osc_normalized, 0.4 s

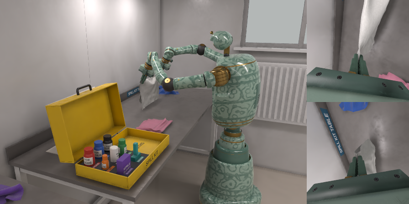R 659 -146 229, 44 1 -90, -90 1 -44, 4. L 661 154 227, 43 0 -90, -90 0 -43, 3. Base. Camera -252 1864 667, 41 -86 -30, -90 -43 -1

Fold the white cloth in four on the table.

[0.000, 0.000, 0.000, 0.000, 0.000, 0.000, 0.89, 0.000, 0.000, 0.000, 0.000, 0.000, 0.000, 0.92, 0.000, 0.000, 0.000]
